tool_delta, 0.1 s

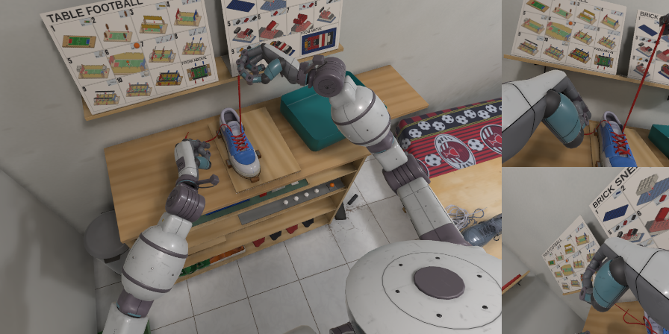R -33 600 703, -92 23 -33, -37 -17 91, 0, tips 24 50 134, 28 65 137, 8 56 79. L -148 835 618, 39 59 71, 62 41 -67, 0, tips 29 -55 100, 26 -59 153, 9 -54 93. Base. Camera 1826, 0 84 54, 100 0 0

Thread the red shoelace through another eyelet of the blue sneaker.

R504500499t501510495i502489494m500500500 Lt500500500i500501500m500500500 B500500500
